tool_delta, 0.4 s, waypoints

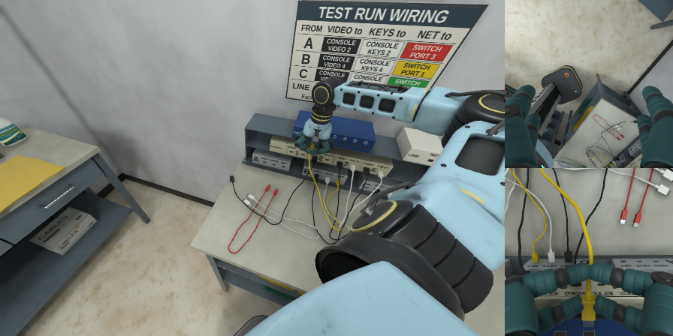R 208 428 505, 1 100 3, -94 0 34, 0, tips 19 -5 108, 19 6 108, -19 11 107, -19 -12 107. L -494 73 99, 0 100 0, -22 0 97, 112, tips 19 66 131, 19 -66 131, -19 -66 131, -19 66 131. Base. Head -38 45. Camera 647, 0 71 71, 100 0 0

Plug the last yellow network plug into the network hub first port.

R497500502500499500500t500511490i500484484m500485488r500516487 L501499500500500500500
